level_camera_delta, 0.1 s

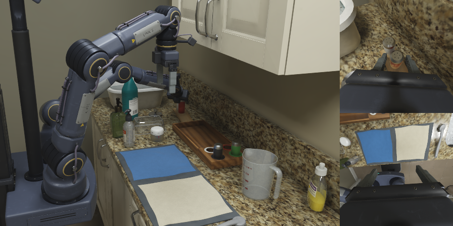R -7 338 1189, 0 100 0, 35 0 -94, 110. L 79 642 1927, 24 65 72, 95 0 -31, 54. Base. Camera 717, 1 35 94, 100 -2 0

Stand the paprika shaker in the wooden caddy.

R500500500500500500500 L502506507500500500500 B500500500
